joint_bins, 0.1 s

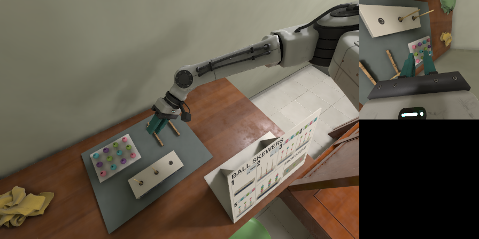R joints 51 83 -114 112 118 -38 31, 750 128 187, -14 73 -67, -4 67 74, 24. Torso joints 563. Base. Head -30 60. Camera 500 161 667, 43 -25 -87, -50 -87 0

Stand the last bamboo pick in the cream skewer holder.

126 128 127 120 135 128 140 66 128 128 128 128 128 128
